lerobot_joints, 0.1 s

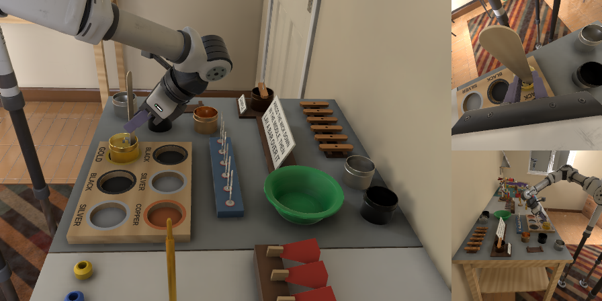R joints 74 104 -114 109 -54 98 39, 510 -157 98, -69 16 -70, 23 97 -1, 23. Torso joints 661. Base. Camera 647 -869 529, 6 82 -57, 100 -5 5
{"j1.pos": 73.7, "j2.pos": 103.8, "j3.pos": -113.8, "j4.pos": 109.3, "j5.pos": -53.9, "j6.pos": 98.3, "j7.pos": 39.3, "grip.pos": 21, "t1.pos": 660.5, "forward.pos": 0.0, "left.pos": 0.0, "turn_left.pos": 0.0}

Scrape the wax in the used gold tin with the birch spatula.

{"j1.pos": 70.9, "j2.pos": 104.0, "j3.pos": -113.7, "j4.pos": 111.5, "j5.pos": -57.6, "j6.pos": 100.0, "j7.pos": 34.6, "grip.pos": 0, "t1.pos": 660.4, "forward.pos": 0.0, "left.pos": -0.1, "turn_left.pos": 0.0}
